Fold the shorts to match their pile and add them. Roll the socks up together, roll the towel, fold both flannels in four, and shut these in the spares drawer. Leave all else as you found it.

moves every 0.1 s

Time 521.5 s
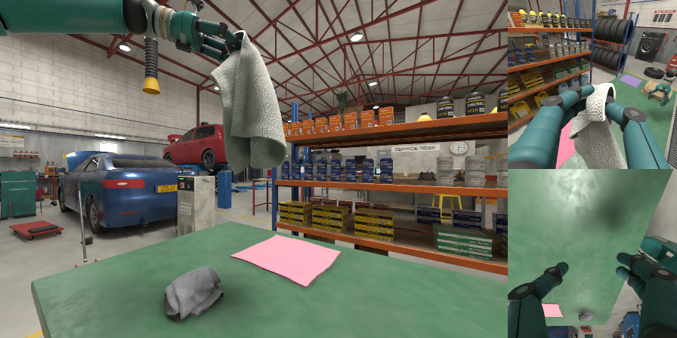C500 R604532238476596517443500418070t500456645i512543647m488543647e614470154 L491435357596525510510500401000t500507646i512495647m488490646e391454301 E534500

hold
hold
hold
hold
hold
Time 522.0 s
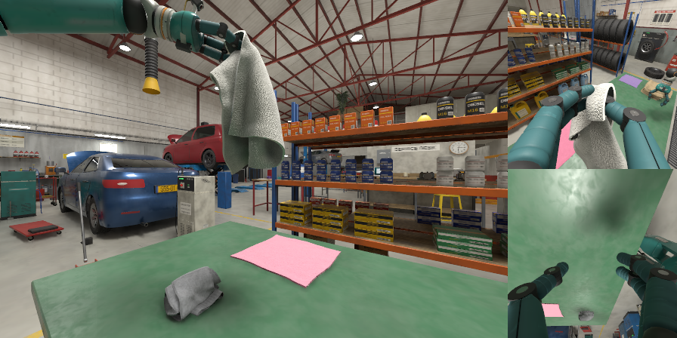C500 R604532238476596517443500418070t500456645i512543647m488543647e614470154 L491435357596525510510500401000t500507646i512495647m488490646e391454301 E534500

hold
R499496506t500505500i500495500m500495500 L507501499499496501500
R498491513 L513502497499493502500
R498489517t500505500i500495500m500495500 L516502496499491502500
R497488517t500504500i500495500m500495500 L517503497499490502500
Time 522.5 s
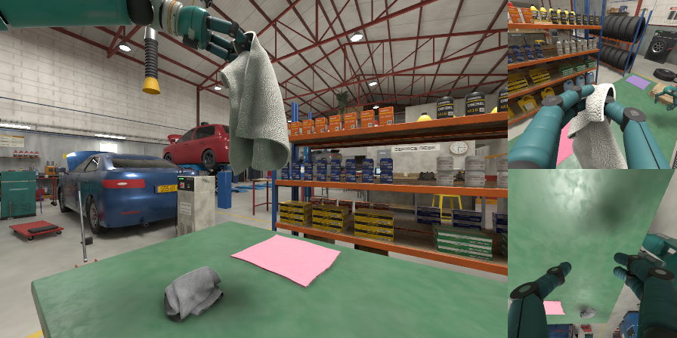C500 R604528244476596517443500418061t500461645i512539647m488539647e615471159 L497436356594527520521499402000t500507646i512495647m488490646e391454300 E534500

R497488517t500506500i500495500 L518502497499490502500
R497488518t500502500i500497500 L519502496499490502500
R497488519t500506499i500496499m500495499 L519503496499489503500
R497487519t500499500i500501500m500499500 L519503496499489503500
R496487519i500501500 L520502495499489502500
